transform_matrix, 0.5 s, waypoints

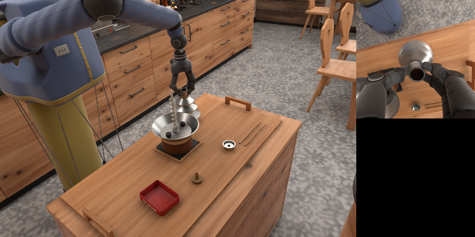R 623 244 194, 1 1 -100, 44 90 1, 26, tips 0 -24 176, 15 24 178, -15 25 178. Base. Camera 1296 -820 863, -47 69 -55, 85 51 -8
matrix: -0.900 0.435 0.010 0.623 0.435 0.900 0.007 0.244 -0.006 0.011 -1.000 0.194; gripper: 0.026; thumb: 0.000 -0.024 0.176; index: 0.015 0.024 0.178; middle: -0.015 0.025 0.178
base: 0.000 0.000 0.000

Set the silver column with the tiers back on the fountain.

matrix: -0.900 0.436 0.009 0.622 0.436 0.900 0.004 0.244 -0.006 0.008 -1.000 0.239; gripper: 0.011; thumb: 0.000 -0.002 0.166; index: 0.015 0.005 0.171; middle: -0.015 0.007 0.172
